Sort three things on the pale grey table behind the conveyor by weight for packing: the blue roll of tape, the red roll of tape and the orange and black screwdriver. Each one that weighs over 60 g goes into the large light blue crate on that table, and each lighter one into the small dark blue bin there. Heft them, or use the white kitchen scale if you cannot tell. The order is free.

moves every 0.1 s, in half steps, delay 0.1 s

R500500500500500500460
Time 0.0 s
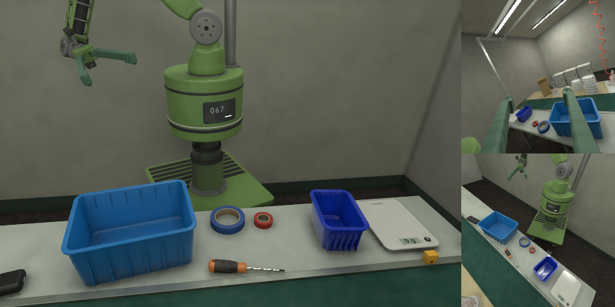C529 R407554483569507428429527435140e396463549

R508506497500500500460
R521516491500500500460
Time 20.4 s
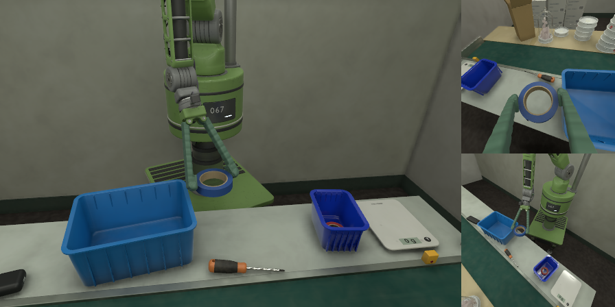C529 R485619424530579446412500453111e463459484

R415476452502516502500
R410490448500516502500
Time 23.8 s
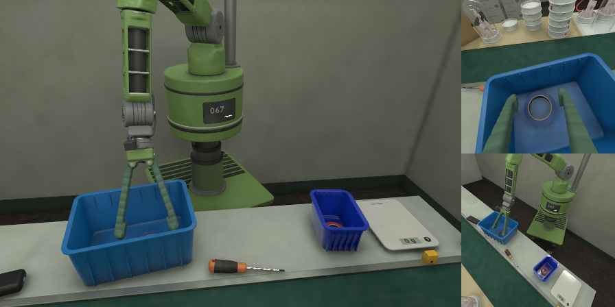C529 R446640396510584447401503487107e448480473

R515448489516530499460
R523450490514530501464
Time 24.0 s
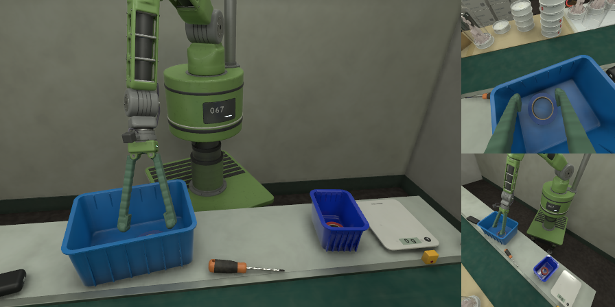C529 R447634395504587451400504499090e454474475

R528454492512532501500
R533458490510532501500
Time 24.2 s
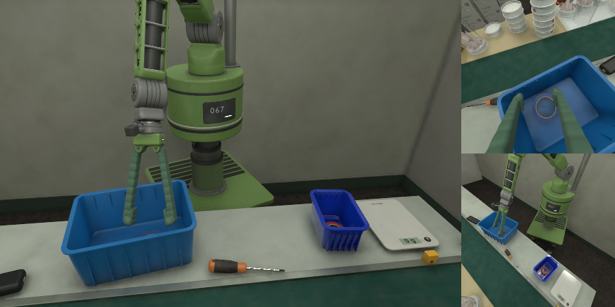C529 R450629394498589455401504512075e460470476

R539462489510532501500
R543468489508534503500
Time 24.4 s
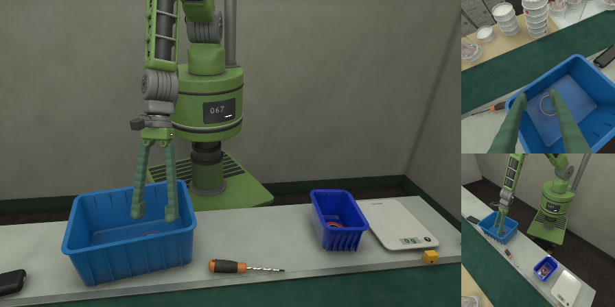C529 R455624393493591460403503524063e466467477

R548474493506534504500
R547478491506532506500
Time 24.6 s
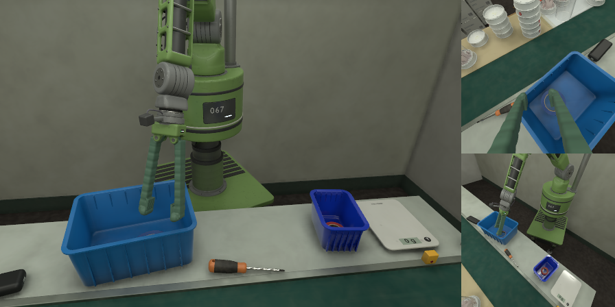C529 R460621392486592463407501537063e473466478

R549484491504532506500
R551490491502534506500
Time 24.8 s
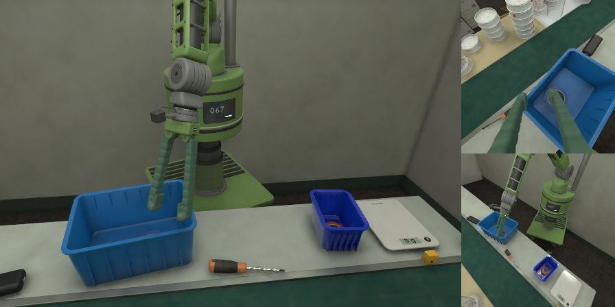C529 R465619391480592467412498548063e479467477

R552494493500534506500
R550500493499532508500
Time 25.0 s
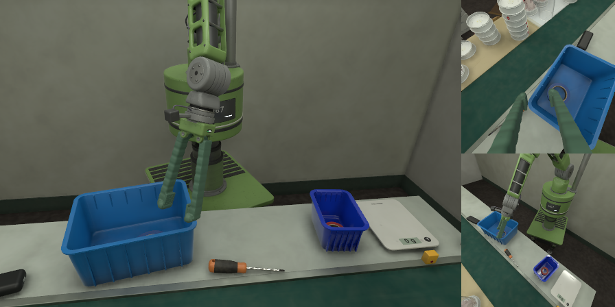C529 R471619390473592471419496559063e486469476

R548506493499532508500
R548514493497532508500
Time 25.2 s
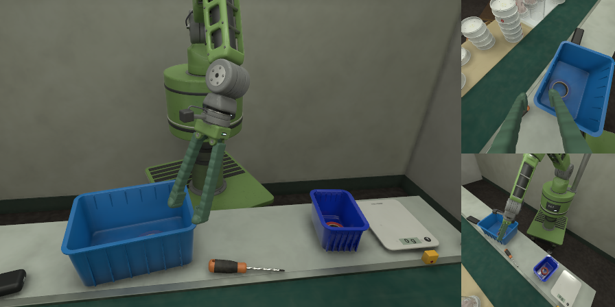C529 R476619389467591474428493569063e492473475

R544518493495532510500
R540520493493532511500
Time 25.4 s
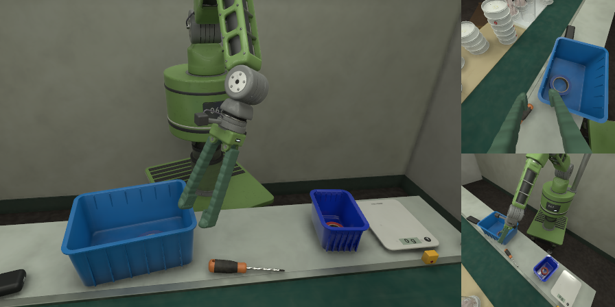C529 R481621389460589477437492577063e498478472

R538524493493532511500
R534528494491530511500
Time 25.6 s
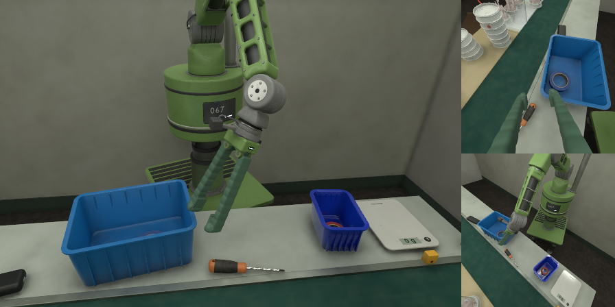C529 R486624388454587480448492585063e503485470

R530530494489530509500
R528530496489530509500
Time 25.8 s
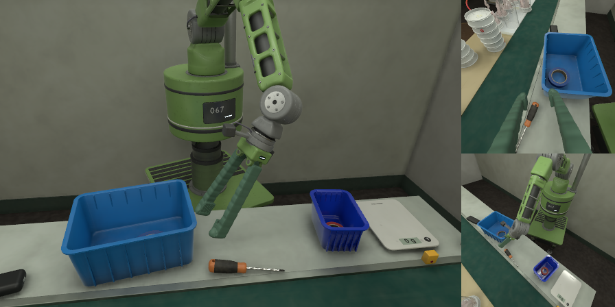C529 R489627387449584482459494591063e508492469

R526532496487528511500
R526536496485528511500
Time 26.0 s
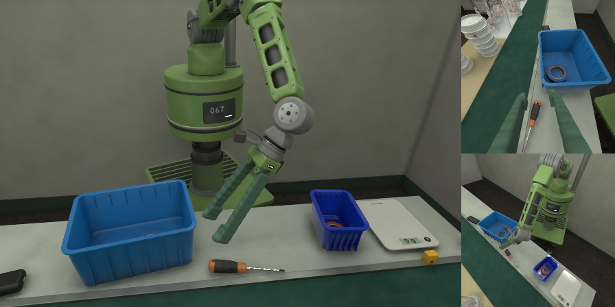C529 R492630387443581485469496595063e512500467

R526538496485528509500
R524544496484524507500
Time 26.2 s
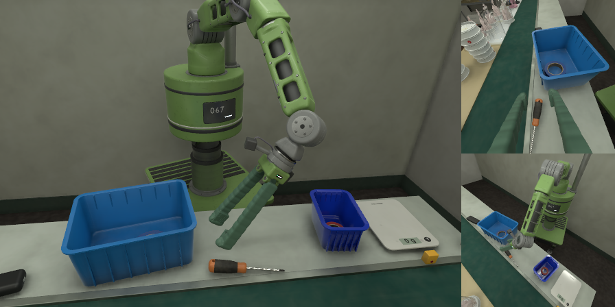C529 R495635387439578487480501598063e516509466

R526550496484520507500
R526548496488514505500
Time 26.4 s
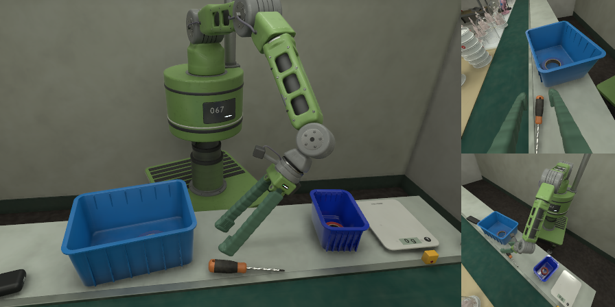C529 R498640386436576488489506599063e519519466

R522544497492508503500
R516532497494502500500
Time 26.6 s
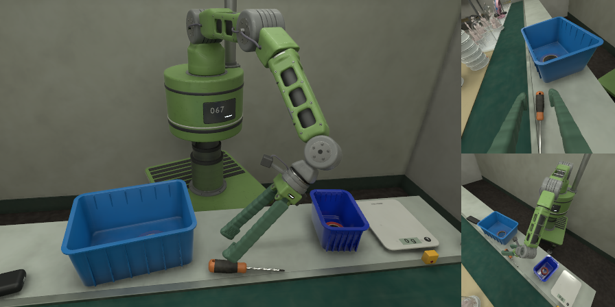C529 R500645386434575488492509599063e521527466

R512522497
R506510498
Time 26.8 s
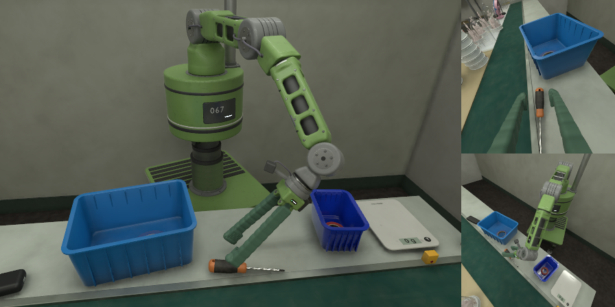C529 R502647386434574487492510599063e522529467

hold
hold
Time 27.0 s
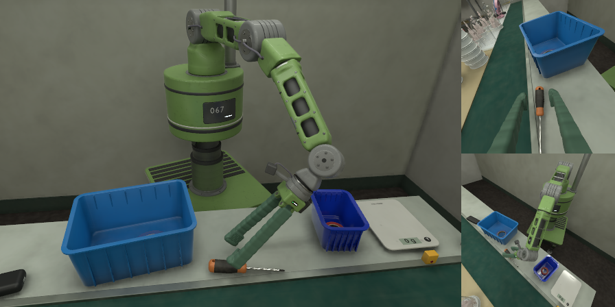C529 R502648386434574487492510599063e522530467

hold
R492516499
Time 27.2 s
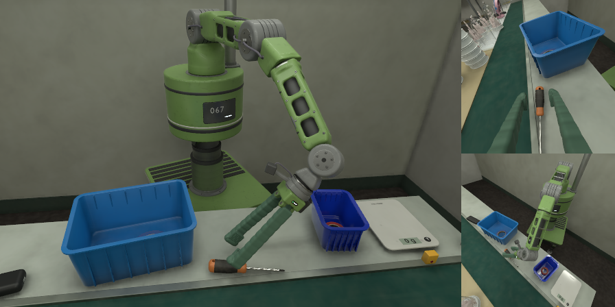C529 R502648386435574487492510599063e522529467

R484532497
R480542497
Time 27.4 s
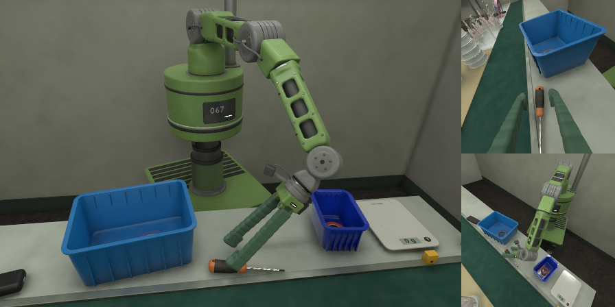C529 R500651385435575487492510599063e521532466

R480542497
R484534497
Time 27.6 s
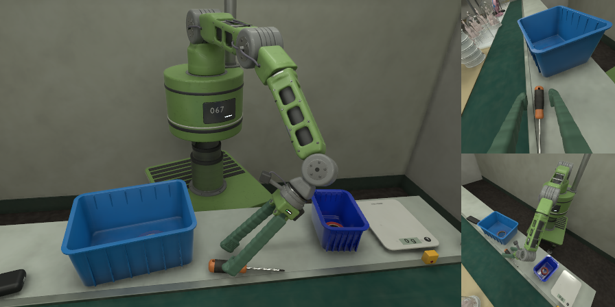C529 R498656385434574487492510599063e519537466

R490524497
hold
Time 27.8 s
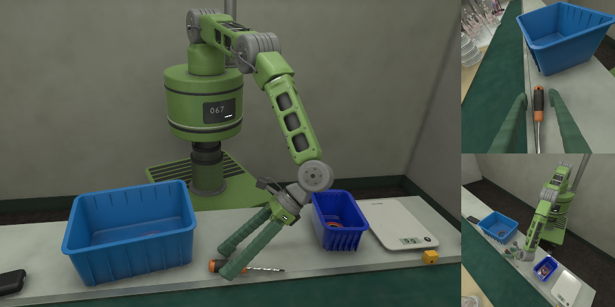C529 R497659385434574487492510599063e519539466

hold
hold
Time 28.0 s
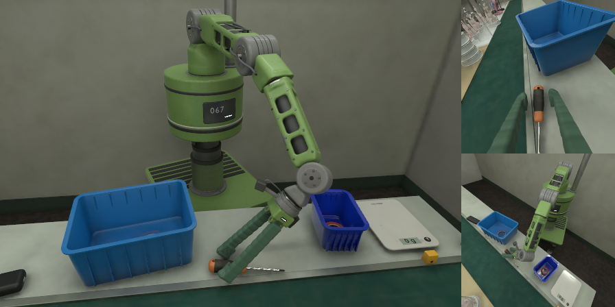C529 R496659385435574487492510599063e519539466

R500500500500500500460
R500502500500500500460
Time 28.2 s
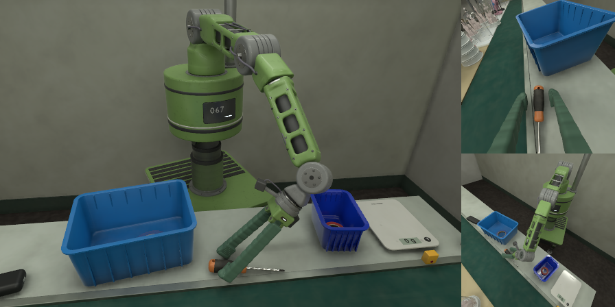C529 R496659385435574487492510599063e519539466

R500502500500500500460
hold
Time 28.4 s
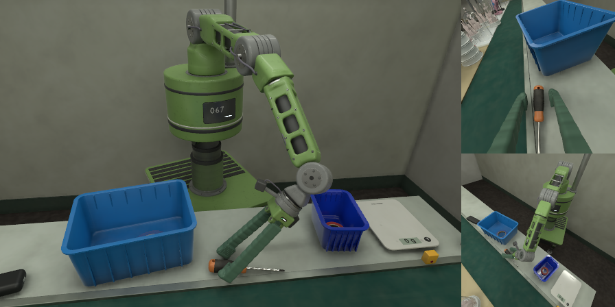C529 R496659385435574487492510599061e519540466

R500498500500500500460
hold
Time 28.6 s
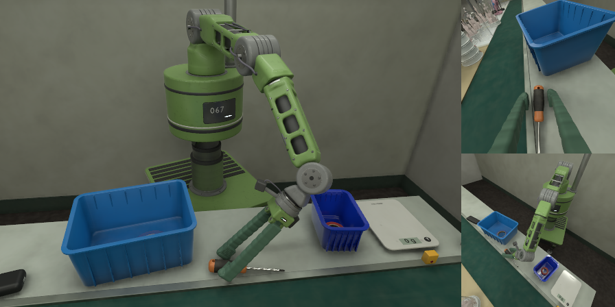C529 R496659385434574487492510599045e519539466

R500500500
hold
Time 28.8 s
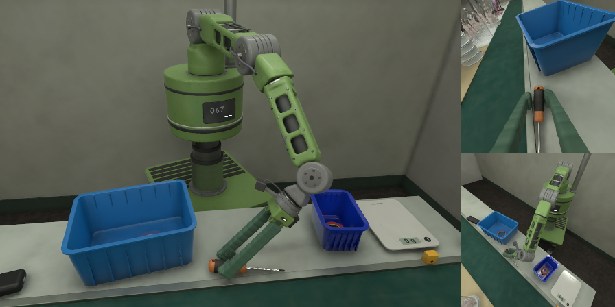C529 R496659385434574487492510599032e519539466

hold
hold
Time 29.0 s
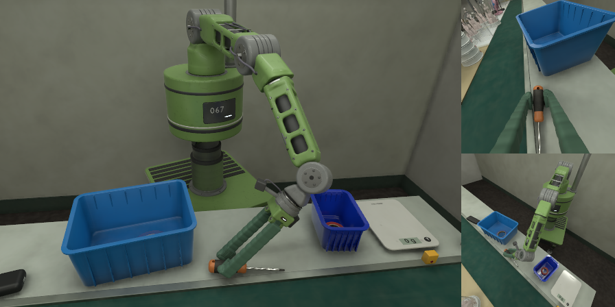C529 R496659385434574487492510599031e519539466

hold
hold
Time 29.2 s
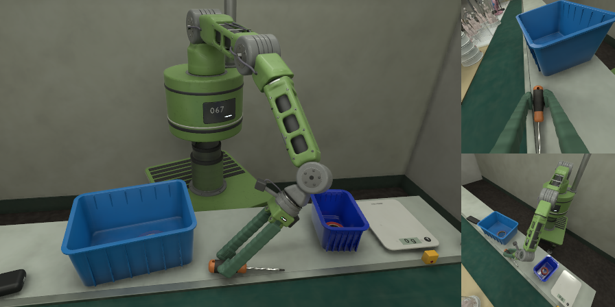C529 R496659385434574487492510599031e519539466

hold
hold
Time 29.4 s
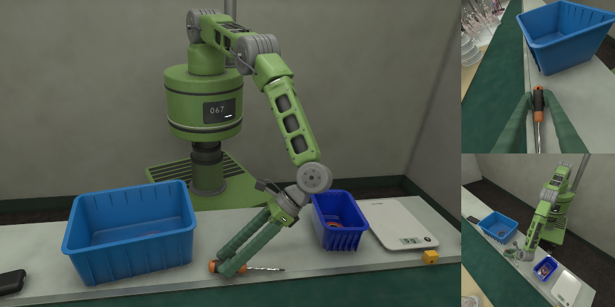C529 R496659385434574487492510599031e519539466

R500490500
R498474500
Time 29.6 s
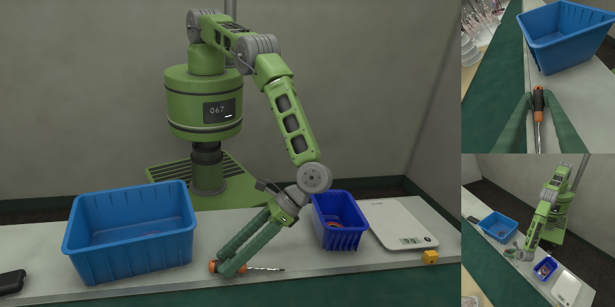C529 R496658385434574487492510599031e519538466

R494456500
R490444503
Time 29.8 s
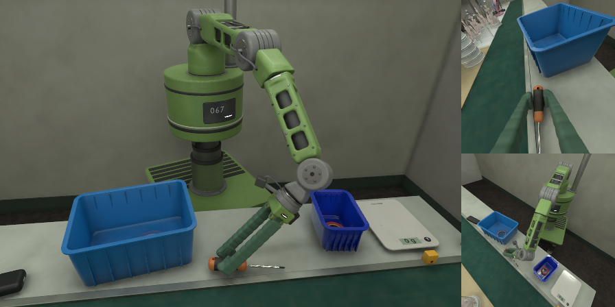C529 R496654385435574486491511599031e519533465

R486442505
R482448505
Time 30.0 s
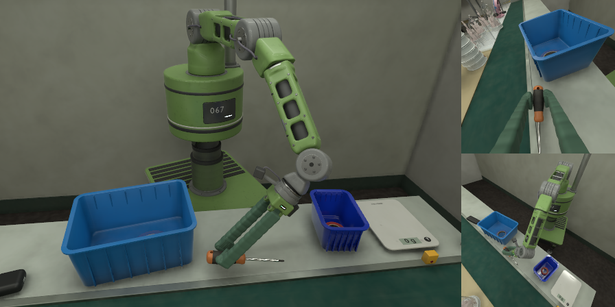C529 R495647385435575486491511599031e518525465

R484462505
R490476503
